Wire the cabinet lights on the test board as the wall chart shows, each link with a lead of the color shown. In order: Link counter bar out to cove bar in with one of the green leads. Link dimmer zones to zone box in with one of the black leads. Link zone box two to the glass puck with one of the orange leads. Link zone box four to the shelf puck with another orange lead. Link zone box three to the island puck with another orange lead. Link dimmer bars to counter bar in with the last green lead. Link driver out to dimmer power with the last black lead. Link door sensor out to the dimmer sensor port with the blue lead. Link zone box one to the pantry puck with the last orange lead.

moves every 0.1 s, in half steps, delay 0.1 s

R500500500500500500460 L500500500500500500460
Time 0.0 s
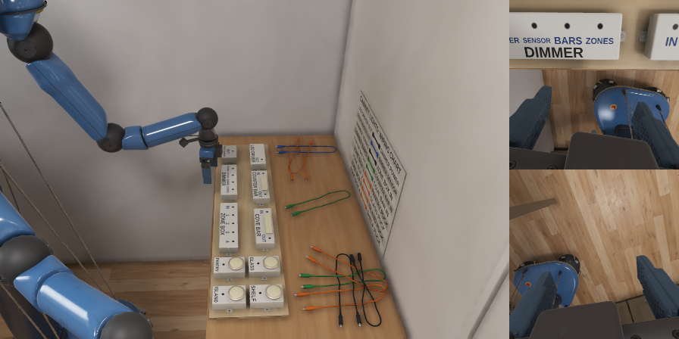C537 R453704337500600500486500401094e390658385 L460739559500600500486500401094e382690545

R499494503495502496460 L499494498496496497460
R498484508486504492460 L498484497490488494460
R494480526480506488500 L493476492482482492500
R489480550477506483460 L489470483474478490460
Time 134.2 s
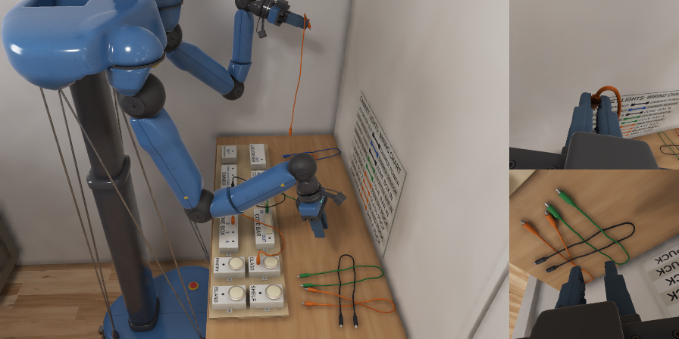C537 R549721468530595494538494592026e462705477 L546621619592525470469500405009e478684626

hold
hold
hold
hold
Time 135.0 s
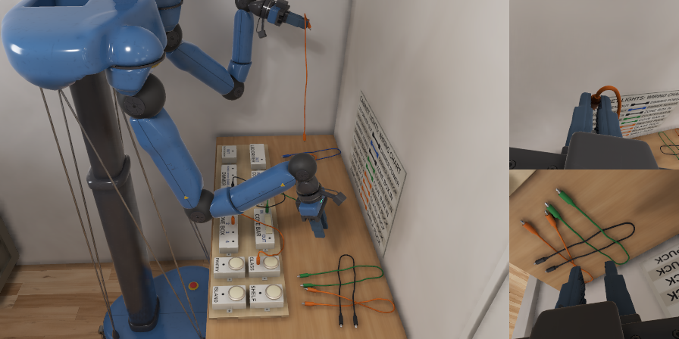C537 R549721468530595494538494592026e462705477 L546621619592525470469500405009e478684626

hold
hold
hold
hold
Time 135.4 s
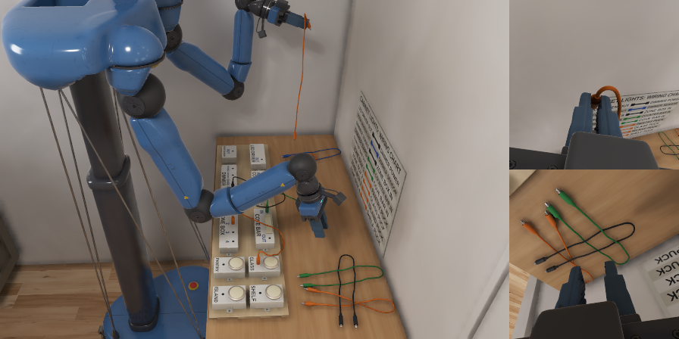C537 R549721468530595494538494592026e462705477 L546621619592525470469500405009e478684626

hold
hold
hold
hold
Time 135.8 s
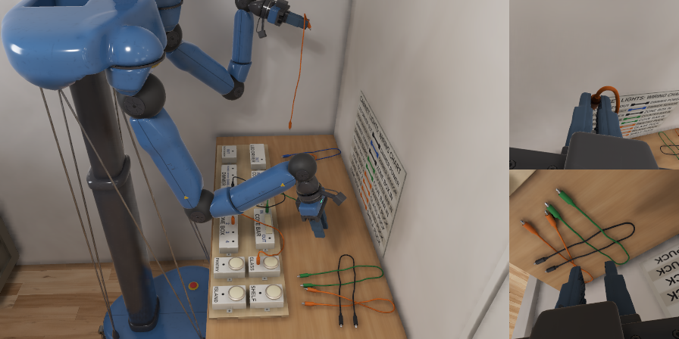C537 R549721468530595494538494592026e462705477 L546621619592525470469500405009e478684626

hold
L504500482
L509500463499502503500
L516504450500506504500
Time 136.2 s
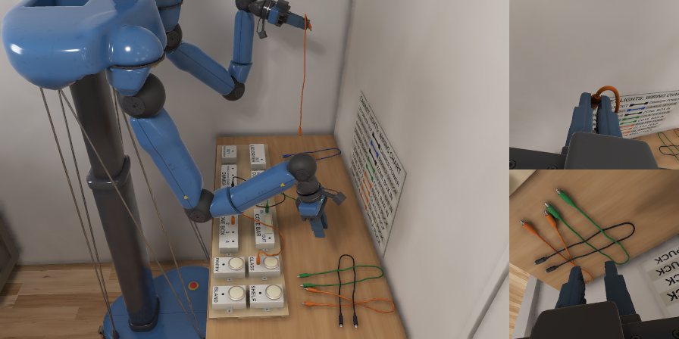C537 R549721468530595494538494592026e462705477 L547621616592526470469500405009e479684625

L522506440499506507500
L527508437498506508500
L529510436498506508500
L530512426498508508500
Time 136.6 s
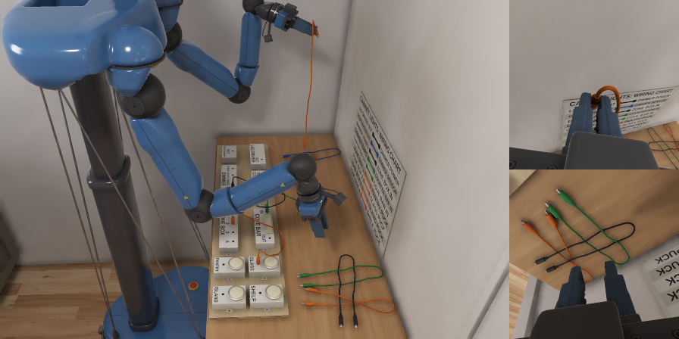C537 R549721468530595494538494592026e462705477 L552623603589530465465497407009e484683617

L531512412497508511500
L533514395498508513500
L532518381497508515500
L533522370497506515500
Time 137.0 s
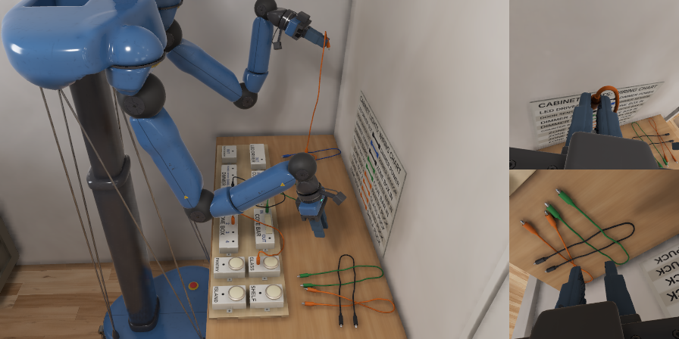C537 R549721468530595494538494592026e462705477 L559626582583537459459492409009e491682604

L531524366498506517500
L530528364501504518500
L528530365503500517500
L526532366504498516500
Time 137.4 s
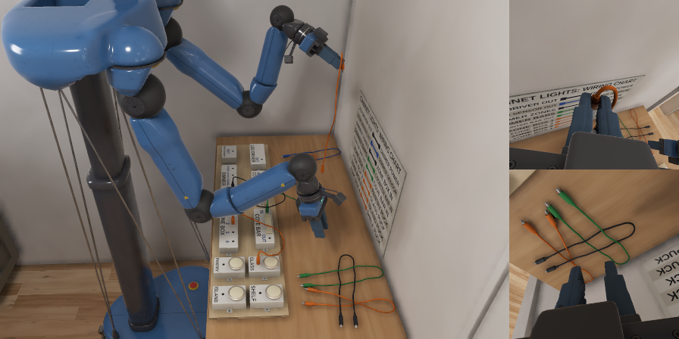C537 R549722468530595494538494592026e462705477 L567632552576548456458486410009e495679583

L525532367506496515500
L521532374510492513500
L514528385512492509500
L502524405510494506500
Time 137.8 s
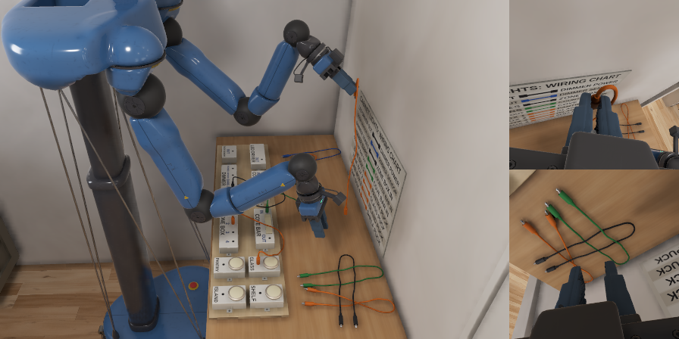C537 R549721468530595494538494592026e462705477 L572640523572559463463487408009e494675562

L494518423508496502500
L494516432510496501500
L496514436510496501500
L497512442511496499500
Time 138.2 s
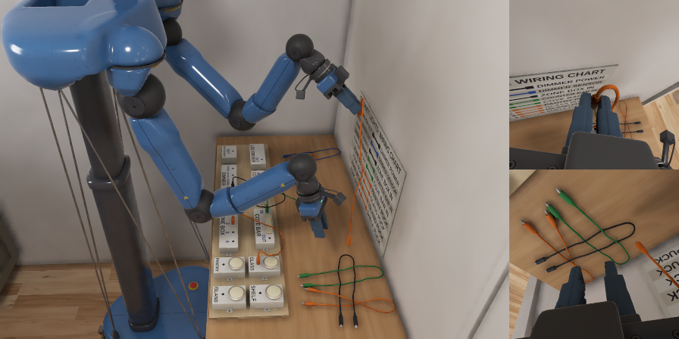C537 R549721468530595494538494592026e462705477 L572644506571563470467493406009e491672549

L499516453510496497500
L492542473508510493500
L478576494507526492500
L461604508505538488500
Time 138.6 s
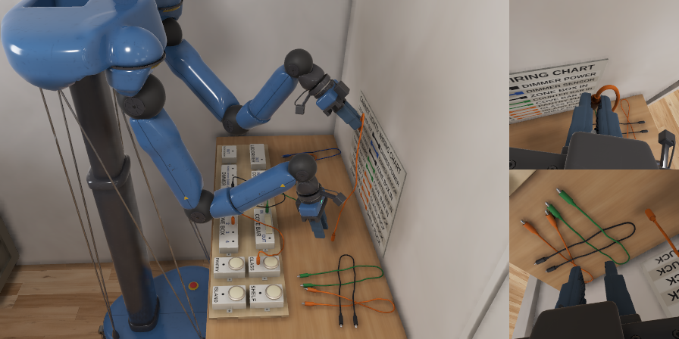C537 R549722467530595494538493592026e462705477 L570652497572563472463501407009e486673544

L445618517503544485500
L430620523499544482500
L420614524497542481500
L407606526493538483500
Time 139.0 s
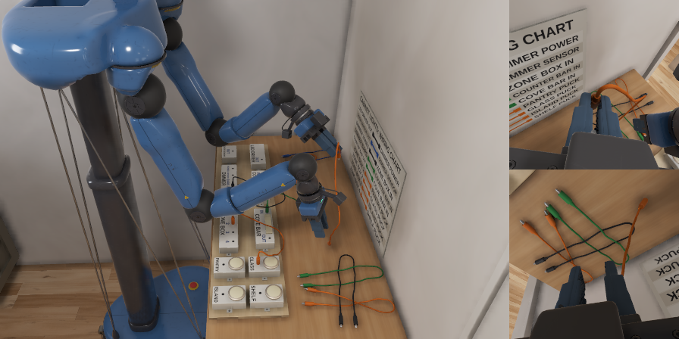C537 R549721468530595494538494592026e462705477 L557678501567555450436509424009e470694560

L397598530491534484500
L390586533488528486500
L385576536485524490500
L380568539484518493500
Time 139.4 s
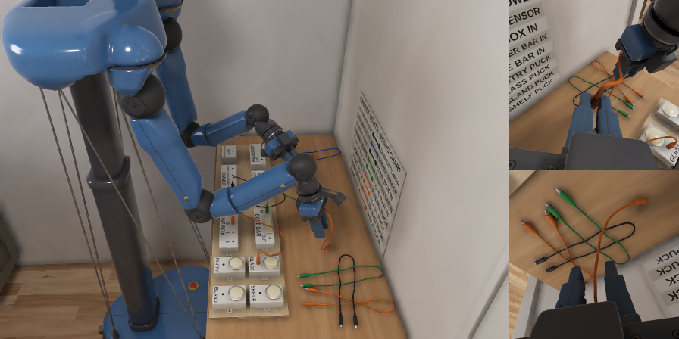C537 R549722468530595494538494592026e462705477 L534698507558543431421512440009e441708580

L377562543484512493500
L373552543484508495500
L371544544484506500500
L372536546485504502500
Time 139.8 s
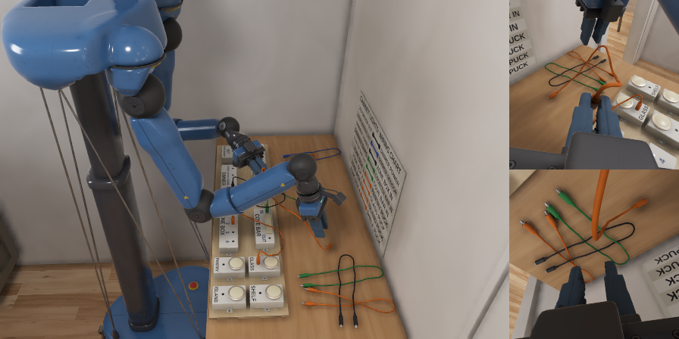C537 R549721468530595494538494592026e462705477 L506711517554532422416509446009e409707597

L373528548488500502500
L382524543491502505500
L402526534494504506500
L458534514496502505500
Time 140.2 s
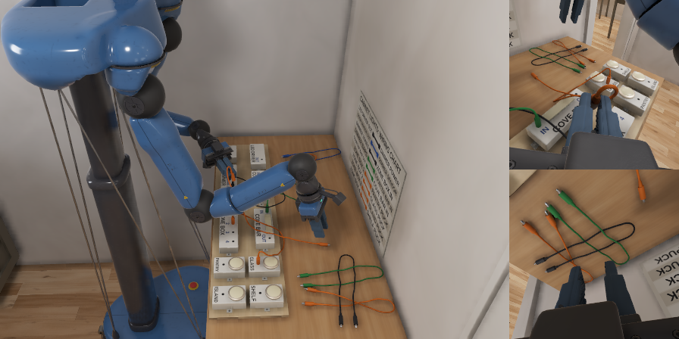C537 R549721468530595494538494592026e462705477 L479717527552527419416502446009e383694614

L509542495497500502500
L522530490
hold
hold
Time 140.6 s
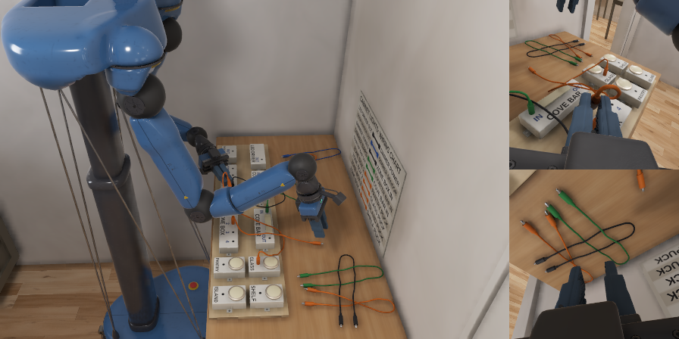C537 R549722468530595494538494592026e462705477 L479724527552526418416500446009e381692615

hold
hold
hold
hold
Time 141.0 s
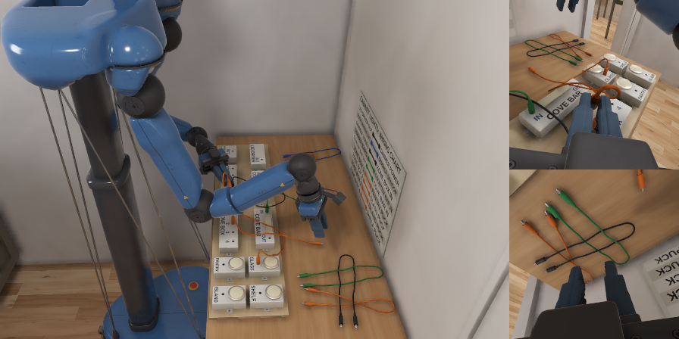C537 R549721468530595494538494592026e462705477 L479724527552526418416500447009e381692615

hold
L500500500
hold
hold
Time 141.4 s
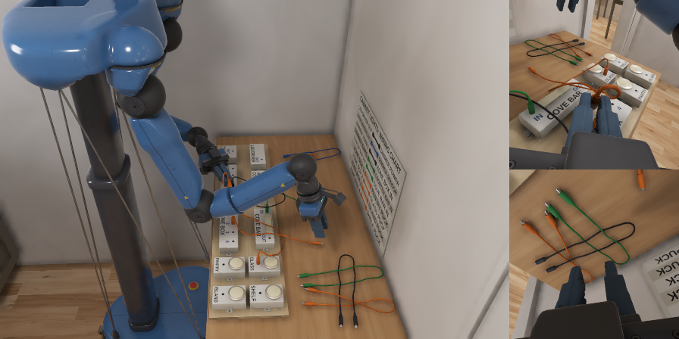C537 R549722468530595494538494592026e462705477 L479724527552526418416500447009e381692615

hold
hold
hold
hold
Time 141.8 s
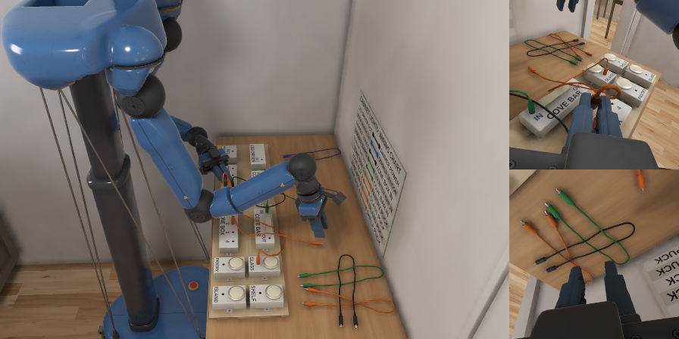C537 R549721468530595494538494592026e462705477 L479724527552526418416500447009e381692615

hold
hold
hold
R498512517493502488500
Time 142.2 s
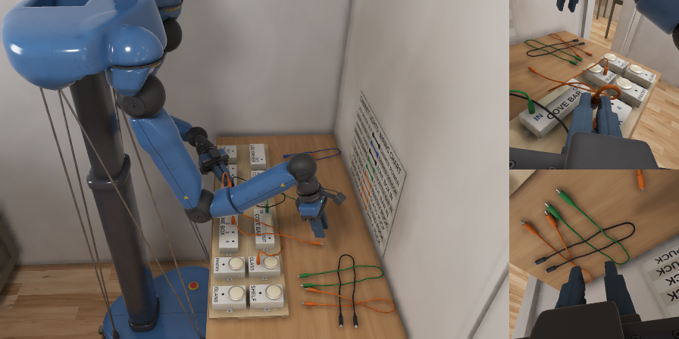C537 R549721468530595494538494592026e462705477 L479724527552526418416500447009e381692615

R495526537486502478500
R490546560485494476500
R490564581487486477500
R492580589491482480500
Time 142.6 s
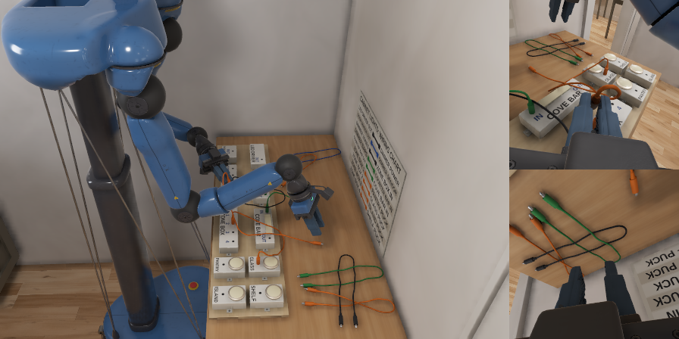C537 R548727475542590487536496593026e451708480 L479724527552526418416500447009e381692615

R495588585492480482500
R499592572493480483500
R501590559495482482500
R505574538496486484500
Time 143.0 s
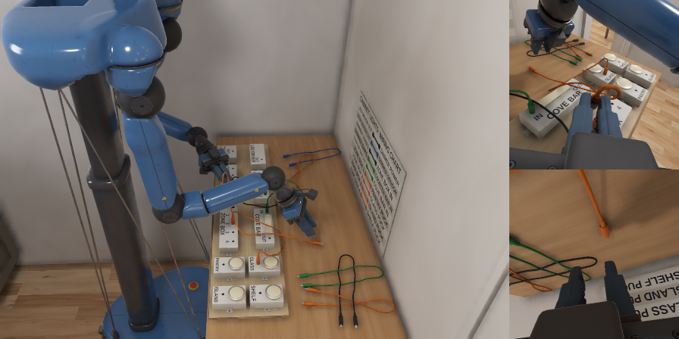C537 R547749495557581489521499598026e438710481 L479724527552526418416500446009e381692615

R508554518496490489500
R506530506
hold
R499502498502500499500
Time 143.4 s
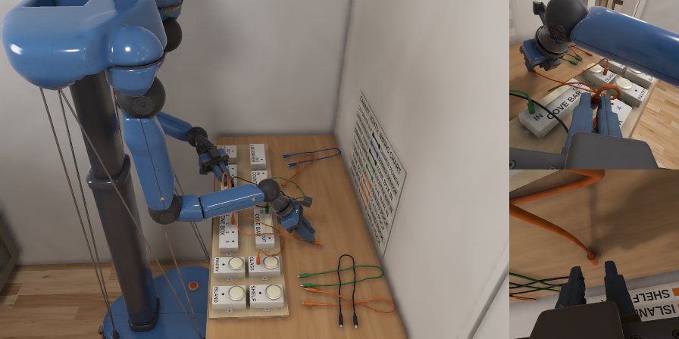C537 R548758499563577490515501599026e435710481 L479724527552526418416500447009e381692615

hold
R500500500
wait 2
R502498499
hold
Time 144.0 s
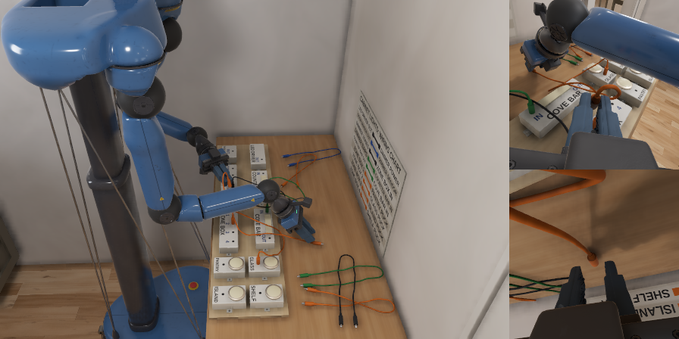C537 R548759499564577491515500599026e435710481 L479724527552526418416500447009e381692615

hold
hold
R505510497498498501500
R511520496498496501500
R517522497500496500500
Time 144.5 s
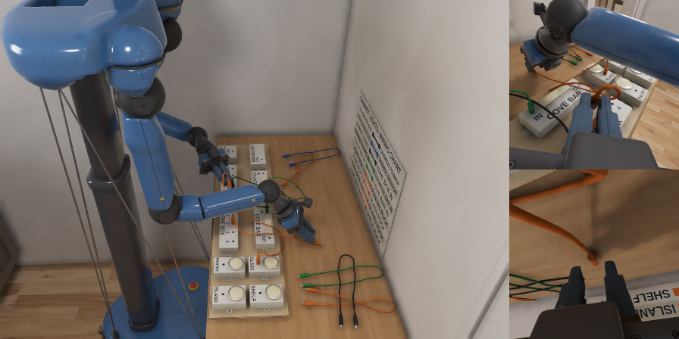C537 R549759499563577491514500599026e435710481 L479724527552526418416500447009e381692615

R517522497
R513516499
R506508499
R503504498
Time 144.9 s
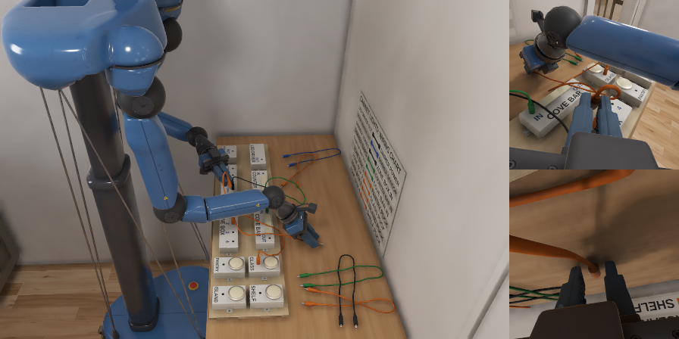C537 R552764498564577492512500599026e438710482 L479724527552526418416500446009e381692615

R502502499500500500475
hold
hold
hold
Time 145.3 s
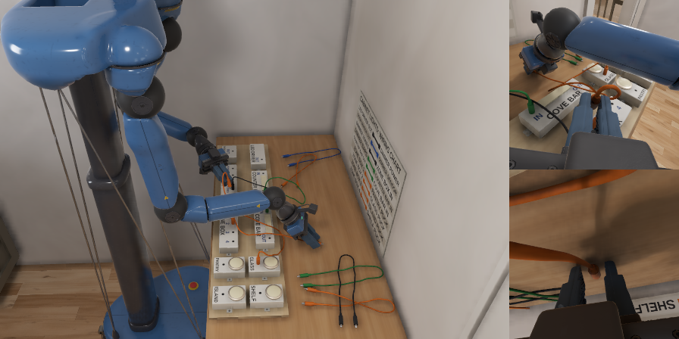C537 R553764498564577492512500599026e439710482 L479724527552526418416500447009e381692615

hold
hold
hold
hold
